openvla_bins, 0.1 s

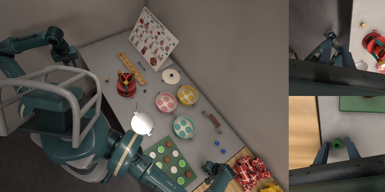R 385 464 934, -10 42 90, -73 -65 22, 42. L -398 -166 826, -9 42 90, 95 -24 21, 25. Base. Camera 1020, 9 -43 -90

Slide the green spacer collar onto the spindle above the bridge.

128 128 128 128 128 128 9 128 128 128 128 128 128 58 128 128 128
